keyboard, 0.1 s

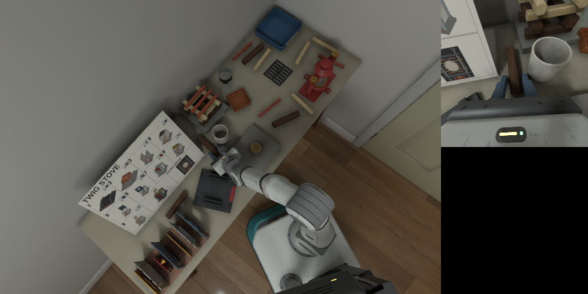R -140 1319 351, -52 64 56, 73 0 68, 32. Camera 1340, -8 96 27, 100 9 0

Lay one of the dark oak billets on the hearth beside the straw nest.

> x18
